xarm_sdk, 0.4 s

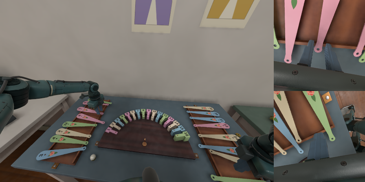R 283 -357 103, 0 -1 -100, -97 25 0, 0. L 551 332 41, 0 0 -100, 99 -13 0, 25. Base. Camera 117 10 533, 82 10 -56, 11 -99 0
right.set_servo_cartesian([283.2, -356.6, 103.2, -179.9, -0.4, -104.7])
right.set_gripper_position(0)
left.set_servo_cartesian([550.6, 332.2, 40.8, -180.0, -0.2, 82.3])
left.set_gripper_position(191)
base.move(0.0, 0.0, 0.0)

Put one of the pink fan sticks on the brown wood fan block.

right.set_servo_cartesian([283.2, -356.5, 103.2, -179.9, -0.4, -104.7])
left.set_servo_cartesian([551.4, 332.1, 28.6, -180.1, -0.2, 82.3])
base.move(-0.1, 0.0, 0.0)
